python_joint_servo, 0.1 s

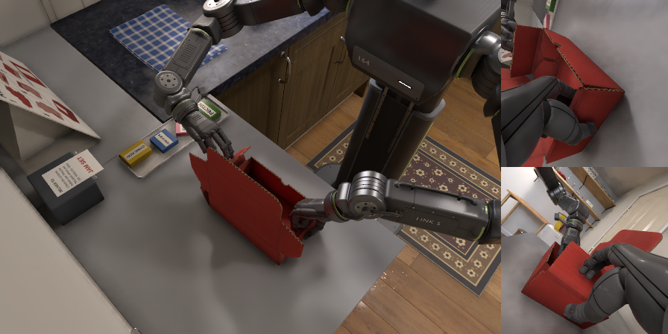R joints 52 53 -58 84 142 -62 -84, 517 -159 81, 4 61 -79, 5 79 61, 46, tips 13 10 104, 20 68 105, 5 68 105, -8 34 55, -18 32 50. L joints 72 48 -85 111 69 -49 -32, 512 96 30, 42 12 -90, -3 99 12, 5, tips 12 -31 103, 19 -49 104, 5 -48 103, -9 -37 46, -19 -35 43. Torso joints 748. Base. Camera 886 275 841, -42 -39 -82, -70 71 2
right.servo_j([0.902, 0.926, -1.004, 1.463, 2.480, -1.082, -1.471])
right.gripper.move(0.046)
right.move_thumb(0.013, 0.010, 0.104)
right.move_index(0.020, 0.068, 0.105)
right.move_middle(0.005, 0.068, 0.105)
right.move_ring(-0.008, 0.034, 0.055)
right.move_little(-0.018, 0.032, 0.050)
left.servo_j([1.263, 0.832, -1.485, 1.937, 1.206, -0.862, -0.565])
left.gripper.move(0.005)
left.move_thumb(0.012, -0.031, 0.103)
left.move_index(0.019, -0.049, 0.104)
left.move_middle(0.005, -0.048, 0.103)
left.move_ring(-0.009, -0.037, 0.046)
left.move_little(-0.019, -0.035, 0.043)
torso.move(0.748)
base.move(0.000, 0.000, 0.000)

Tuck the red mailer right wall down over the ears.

right.servo_j([0.964, 0.902, -1.066, 1.564, 2.326, -0.978, -1.374])
right.move_index(0.019, 0.069, 0.105)
right.move_middle(0.006, 0.069, 0.105)
right.move_little(-0.017, 0.032, 0.049)
left.servo_j([1.260, 0.832, -1.487, 1.931, 1.212, -0.858, -0.572])
left.gripper.move(0.000)
left.move_thumb(0.014, -0.045, 0.098)
left.move_index(0.018, -0.044, 0.102)
left.move_middle(0.005, -0.044, 0.101)
left.move_ring(-0.008, -0.036, 0.047)
left.move_little(-0.018, -0.035, 0.044)
